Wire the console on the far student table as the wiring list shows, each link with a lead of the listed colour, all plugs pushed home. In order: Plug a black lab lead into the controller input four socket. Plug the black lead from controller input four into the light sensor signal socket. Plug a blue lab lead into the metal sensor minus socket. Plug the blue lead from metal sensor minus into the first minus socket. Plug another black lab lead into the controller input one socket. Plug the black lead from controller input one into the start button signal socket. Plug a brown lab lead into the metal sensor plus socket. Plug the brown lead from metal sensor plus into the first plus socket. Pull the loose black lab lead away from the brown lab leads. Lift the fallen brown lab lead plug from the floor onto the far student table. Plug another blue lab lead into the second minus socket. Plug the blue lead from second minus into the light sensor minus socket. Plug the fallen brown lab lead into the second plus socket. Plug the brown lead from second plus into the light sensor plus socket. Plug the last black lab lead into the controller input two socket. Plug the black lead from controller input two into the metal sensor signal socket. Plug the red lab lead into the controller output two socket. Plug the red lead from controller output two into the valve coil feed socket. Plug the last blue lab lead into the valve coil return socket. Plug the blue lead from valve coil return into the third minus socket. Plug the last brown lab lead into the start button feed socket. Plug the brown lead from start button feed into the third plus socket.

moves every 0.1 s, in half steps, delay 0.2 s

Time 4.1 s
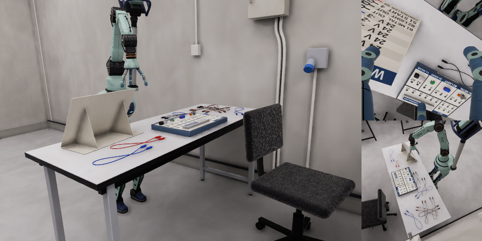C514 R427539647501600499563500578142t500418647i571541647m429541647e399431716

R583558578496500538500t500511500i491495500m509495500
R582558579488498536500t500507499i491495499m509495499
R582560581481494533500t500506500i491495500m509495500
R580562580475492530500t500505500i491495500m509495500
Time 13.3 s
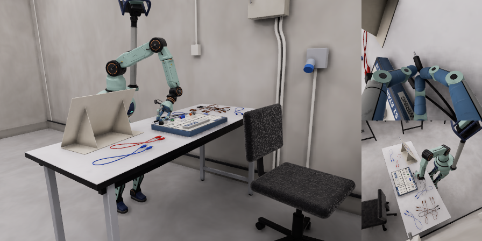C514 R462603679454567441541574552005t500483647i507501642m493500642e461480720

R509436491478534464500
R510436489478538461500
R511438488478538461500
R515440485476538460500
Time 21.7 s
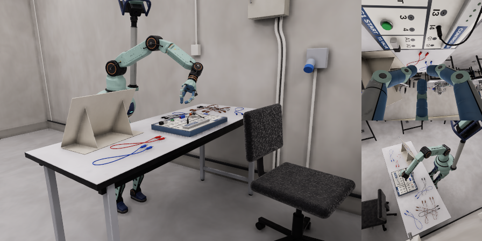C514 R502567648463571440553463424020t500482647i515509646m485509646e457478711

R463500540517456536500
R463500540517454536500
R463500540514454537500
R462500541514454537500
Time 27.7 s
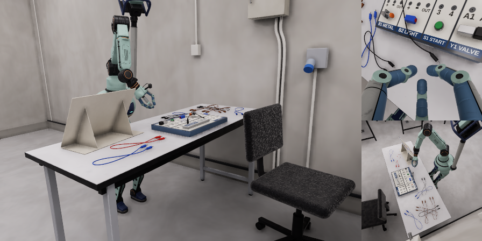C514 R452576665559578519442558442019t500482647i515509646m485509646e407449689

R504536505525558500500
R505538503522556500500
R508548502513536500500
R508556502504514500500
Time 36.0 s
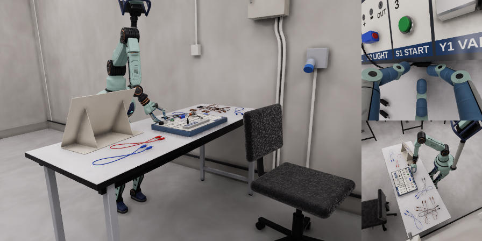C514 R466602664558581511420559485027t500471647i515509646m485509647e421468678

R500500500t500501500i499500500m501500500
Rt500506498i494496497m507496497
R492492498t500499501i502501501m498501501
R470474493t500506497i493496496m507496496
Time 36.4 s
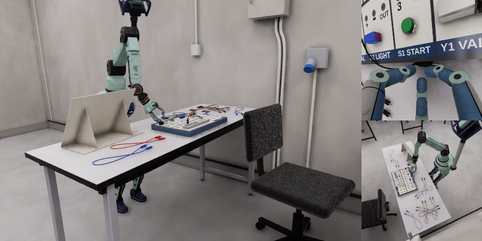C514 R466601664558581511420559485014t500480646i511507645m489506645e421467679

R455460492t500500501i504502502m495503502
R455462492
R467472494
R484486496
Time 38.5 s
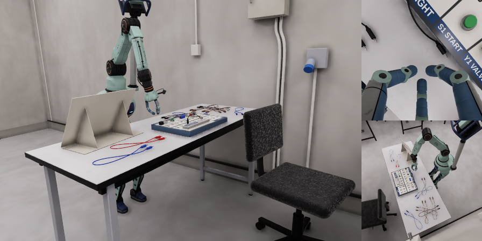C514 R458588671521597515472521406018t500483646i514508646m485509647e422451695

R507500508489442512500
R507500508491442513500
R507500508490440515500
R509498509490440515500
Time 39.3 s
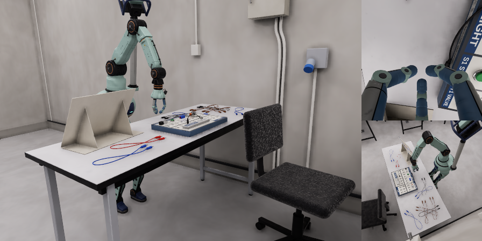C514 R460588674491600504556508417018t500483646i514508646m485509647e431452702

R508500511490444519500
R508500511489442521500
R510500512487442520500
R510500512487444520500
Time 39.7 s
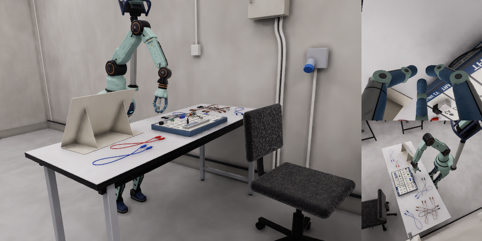C514 R462588676479597489584513447018t500483646i514508646m485509647e436454707

R509502509486444522500
R510502507486444522500
R509500509486444522500
R508500511486446522500
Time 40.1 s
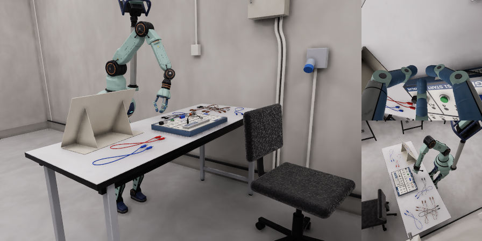C514 R464588678472591469596524485018t500483646i514508646m485509647e442455713

R509502509485444524500
R509502509485444524500
R507502508485446524500
R506500510485446524500
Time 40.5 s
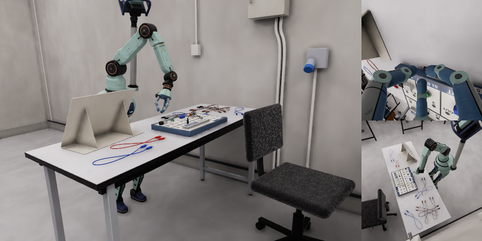C514 R466588679474582449589541522018t500483646i514508646m485509647e446458720

R506500510483444523500
R506502510483444523500
R508504511484446521500
R510502512484446521500
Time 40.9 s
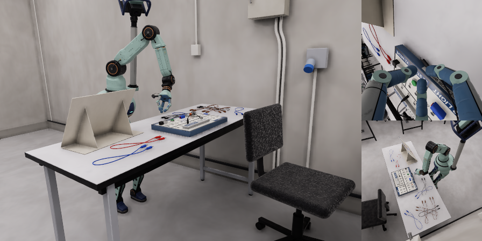C514 R468587681486571431564559548018t500483646i514508646m485509647e451460725

R511502510483444520500
R513502509484442518500
R515504510484442517500
R516502508485442512500
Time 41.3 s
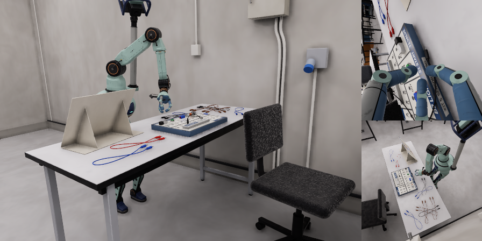C514 R470588683506561421530574560018t500483646i514508646m485509647e454464729

R520502506485442508500
R518510509486446504500
R517522511489454499500
R510538507495472497500
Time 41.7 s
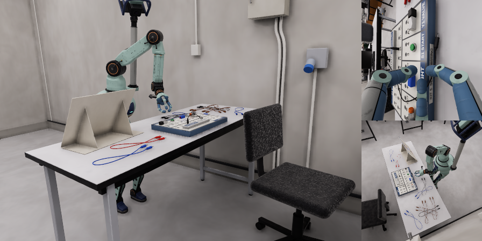C514 R475588684534554423496583556018t500483646i514508646m485509647e457468727

R501548503498490499500
R500534500
hold
hold
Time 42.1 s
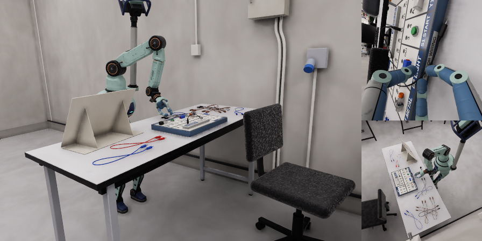C514 R478595686550550430484586549018t500483646i514508646m485509647e461479722

R498500499
R501504498
R506520492500502496500
R512534486497502492500
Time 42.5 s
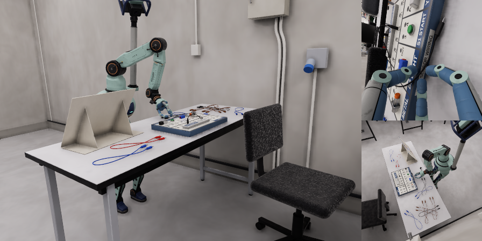C514 R478596686551550430484586549018t500483646i514508646m485509647e462481721

R512530486
R511516488
R508508489
R505506491
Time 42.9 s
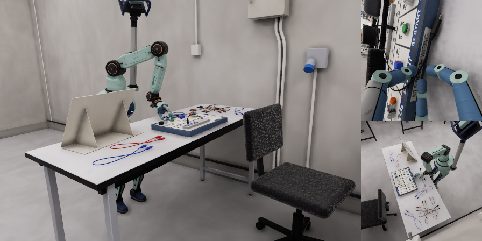C514 R480602684551547428488587548018t500483646i514508646m485509647e464488719

R504504493
hold
hold
R500500500
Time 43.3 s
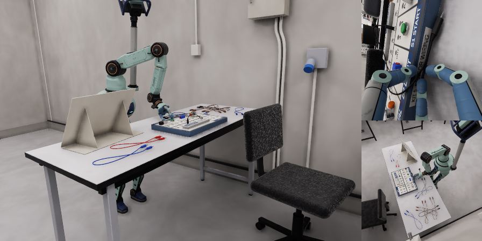C514 R481603682552547428488587548018t500483646i514508646m485509647e464489717

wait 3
Rt500505500i496498500m504497500
hold
Ri496498500m505497500
Rt500499500i496498500m505497500
Ri496498500m505497500
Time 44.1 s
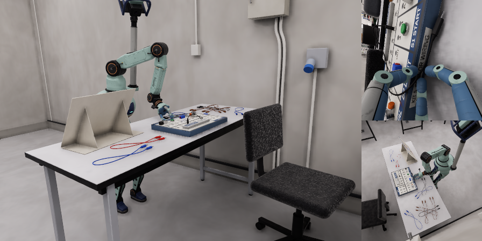C514 R481603682552547428488587548013t500485647i512507647m488507647e464489717

Ri496498500m505497499
Ri496497500m505497500
Ri496497500m505497500
Ri495497500m505498500
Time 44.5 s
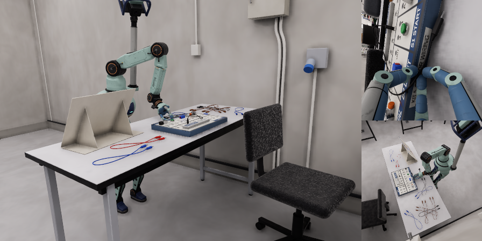C514 R481603682552547428488587548007t500484647i508505647m493504647e464489717

Ri494497499m506497499
Ri493497499
Rt500506498i492497495m509496495
Rt500509497i489495493m512495493
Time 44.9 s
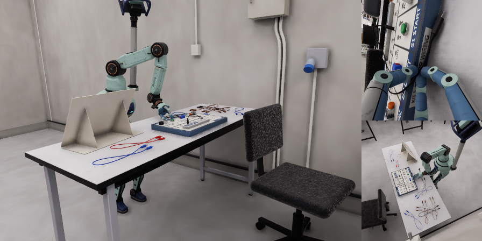C514 R481603682552547429488587548004t500483647i507503648m494502648e464489717

hold
hold
hold
R497504505497492505500
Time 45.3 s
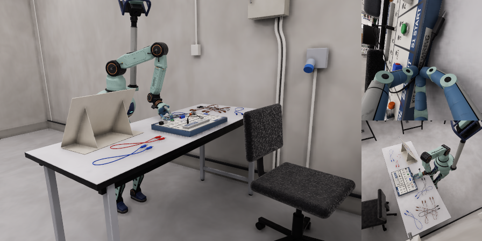C514 R481603682552547428488587548001t500485647i506501648m495500648e464489717

R494504508495486509500
R495504506496482512500
R497502505496482512500t500508496i488495493m513495492
R497502505494482511500i486494492m514494491
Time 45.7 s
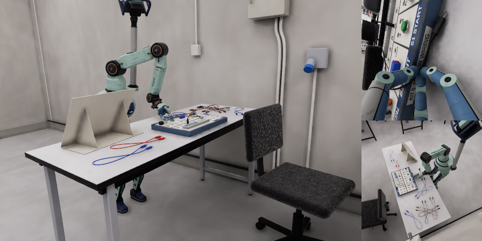C514 R481603683554547430482587546001t500486647i506501648m495501648e464489716

R497502505494482511500t500509495i485494491m515493490
R496502503496488507500t500510495i484493490m517493490
R497500501m517492489
Rt500510495
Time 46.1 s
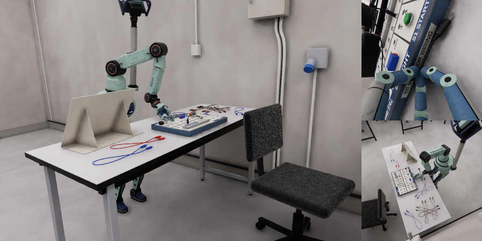C514 R480604684558550436469587539000t500486647i506501648m495500648e463489713

hold
Rt500496499i502503500m499503500
hold
Rt500496499i502503500m498503500
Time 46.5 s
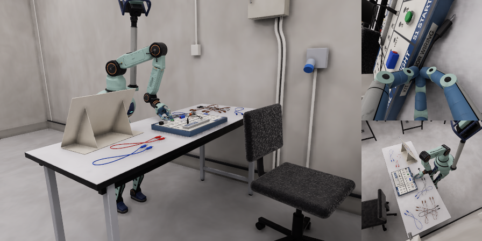C514 R480604684559550437467587538000t500486646i506501648m495500648e462489712

Rt500496499i502503500m498503500
Rt500495500m498502500
Rt500494500i501501499m498502500
Rt500493501i500500499m497502500
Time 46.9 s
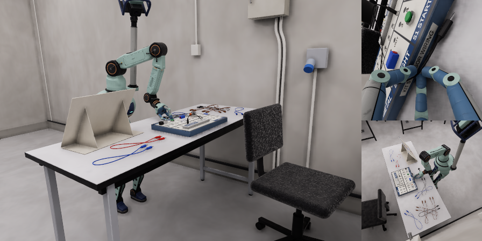C514 R480604684559550437467587538008t500482645i508504648m493503648e462489712

Rt500493501i499500499m498501500
Rt500492501m499501499
Rt500492501m501500499
Rt500492501
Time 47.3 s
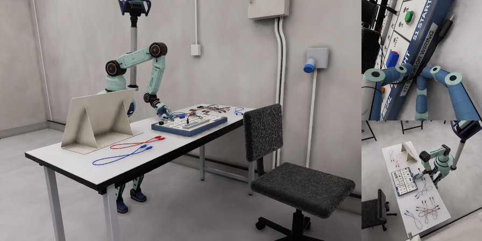C514 R480604684559550437468587538014t500475646i509505647m491505648e462489712

Rt500493500
Rt500493500
Rt500493500
R500502500t500493500
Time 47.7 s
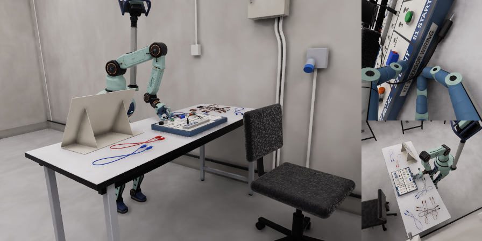C514 R480604684559550437468587538021t500466647i509505647m491505647e462489712

R501506498
R505504496t500497500
R505500494
hold
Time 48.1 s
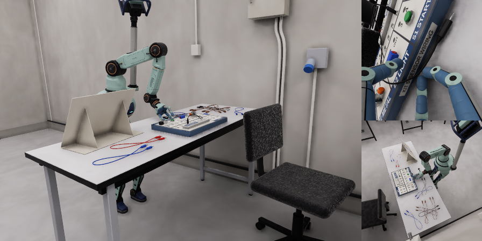C514 R480604684559550437467587538026t500457647i509505647m491505647e463490712

hold
hold
Rt500505500i496497500m505497500
hold
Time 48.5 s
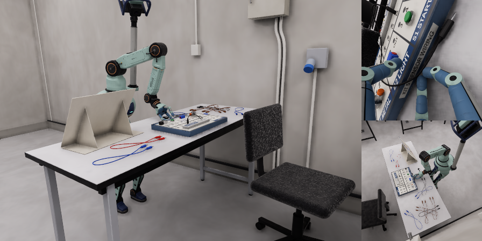C514 R481605683559550437467587538027t500455647i509505647m491505647e462489712

Rt500505500i496497500m505497500
Rt500505500i494497499m506496499
Rt500505500i493497499m506497499
Rt500505500
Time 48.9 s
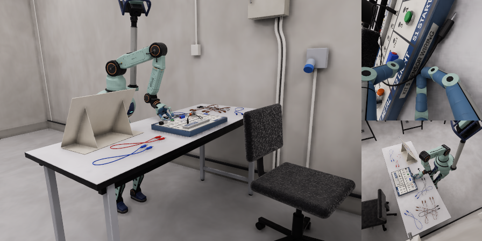C514 R481605683559550437468587538020t500460647i507503648m494503648e462489712

Rt500505500
Rt500506500
Rt500506500
Rt500506500
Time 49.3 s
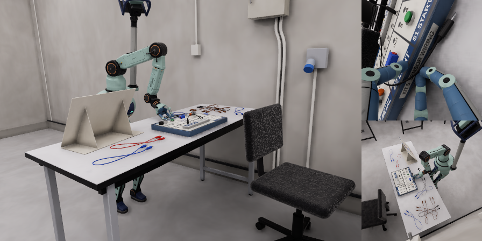C514 R481605683559550437468587538015t500467647i506501649m494501649e462489712

Rt500506500
Rt500506500
Rt500506500
Rt500506500
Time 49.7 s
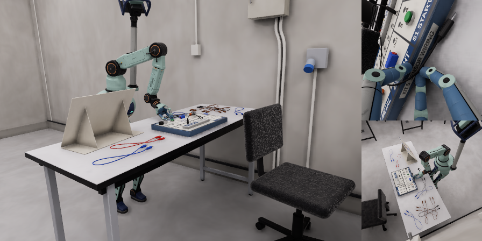C514 R481605683559550437468587538010t500474647i506501649m494501649e462489712

Rt500502500i493498497m507498497
Rt500504498i489496494m512496494
Rt500507497i485494491m516494491
Rt500505500i494500498m506500498
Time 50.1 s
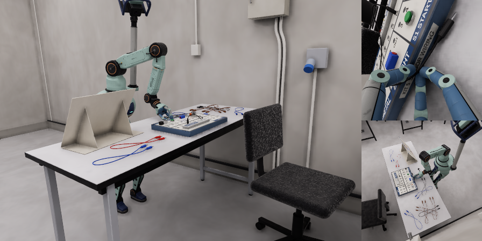C514 R481605683559550437468587538006t500479647i506501649m494501649e462489712

hold
Rt500503501m505501498
Rt500505500
Rt500506500
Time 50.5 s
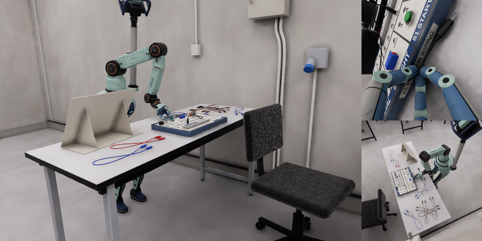C514 R481605683559550437468587538003t500483647i506501649m494501650e462489712

Rt500506499
Rt500507499
Rt500504498i492496495m509496495
Rt500507496i487493492m514493492
